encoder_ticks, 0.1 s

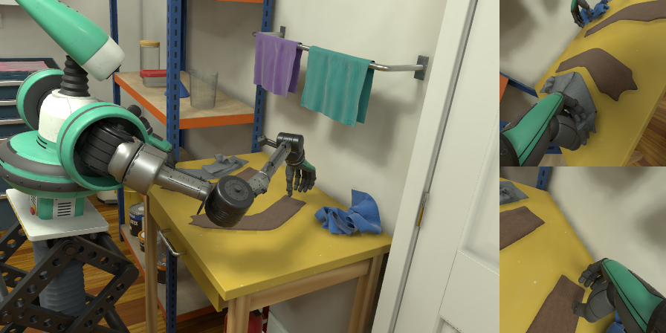R joints 67 38 -50 78 57 -66 8, 657 -199 913, 0 0 -100, 93 36 0, 36, tips 15 21 124, 21 72 125, 4 72 125, -12 73 122, -28 75 110. L joints 33 87 -43 137 59 -45 26, 394 217 875, 1 0 -100, -85 53 -1, 11, tips 16 -39 121, 21 -64 124, 4 -67 124, -12 -66 122, -28 -69 109. Torso joints 238. Base. Camera -272 -1127 1515, 58 72 -38, 80 -60 7
2810,2476,1481,2934,2699,1294,2137,36,15,21,124,21,72,125,4,72,125,-12,73,122,-28,75,110,2425,3040,1557,3607,2725,1533,2338,11,16,-39,121,21,-64,124,4,-67,124,-12,-66,122,-28,-69,109,238,0,0,2048

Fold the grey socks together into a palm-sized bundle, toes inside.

2810,2476,1481,2934,2699,1294,2137,35,15,22,124,21,72,125,4,72,125,-12,73,122,-28,75,110,2426,3032,1556,3603,2724,1526,2336,4,16,-43,120,21,-59,123,4,-63,124,-12,-64,122,-28,-64,109,238,0,0,2048
